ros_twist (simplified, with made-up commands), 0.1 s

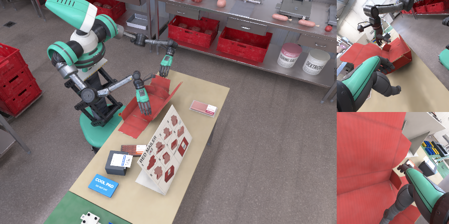R 588 -73 906, -1 14 -99, 74 -67 -10, 96, tips 15 -37 106, 21 130 107, 4 130 108, -13 131 104, -31 125 83. L 524 243 926, 3 -19 -98, -13 97 -20, 55, tips 14 -12 125, 21 -82 126, 4 -82 125, -13 -82 122, -28 -84 109. Base. Camera 1261 -934 2119, -33 56 -77, 86 51 1

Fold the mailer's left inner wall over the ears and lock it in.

right_twist: {linear: {x: -0.016, y: -0.008, z: -0.082}, angular: {x: 0.00, y: 0.00, z: 0.00}}
right_gripper: {position: 0.096}
right_thumb: {thumb_x: 0.000, thumb_y: 0.000, thumb_z: 0.000}
right_index: {index_x: 0.000, index_y: 0.000, index_z: 0.000}
right_middle: {middle_x: 0.000, middle_y: 0.000, middle_z: 0.000}
right_ring: {ring_x: 0.000, ring_y: 0.000, ring_z: 0.000}
right_little: {little_x: 0.000, little_y: 0.000, little_z: 0.000}
left_twist: {linear: {x: 0.042, y: -0.019, z: -0.042}, angular: {x: -0.09, y: 0.00, z: 0.09}}
left_gripper: {position: 0.055}
left_thumb: {thumb_x: 0.000, thumb_y: 0.000, thumb_z: 0.000}
left_index: {index_x: 0.000, index_y: 0.000, index_z: 0.000}
left_middle: {middle_x: 0.000, middle_y: 0.000, middle_z: 0.000}
left_ring: {ring_x: 0.000, ring_y: 0.000, ring_z: 0.000}
left_little: {little_x: 0.000, little_y: 0.000, little_z: 0.000}
cmd_vel: {linear: {x: 0.000, y: 0.000}, angular: {z: 0.00}}
